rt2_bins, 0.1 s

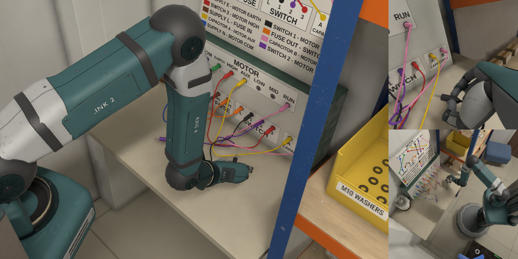R 496 -298 863, 77 11 -63, 6 -99 -10, 1, tips 17 35 106, 19 57 108, 6 45 63. Base. Camera -256 -394 1717, 69 19 -70, 28 -96 1

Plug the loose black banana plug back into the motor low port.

0 135 134 143 146 124 118 255 128 130 127 128 126 127 128 128 128 128 128 128
